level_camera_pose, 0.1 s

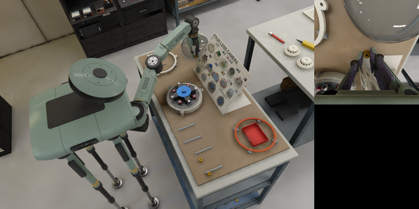R 91 1222 1304, 5 99 -16, 95 0 31, 18. Base. Camera 1312, -11 80 59, 99 14 0
R523805576505599484595500531018 B500500500

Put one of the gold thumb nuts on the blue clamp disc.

R512800571504598483598500521010
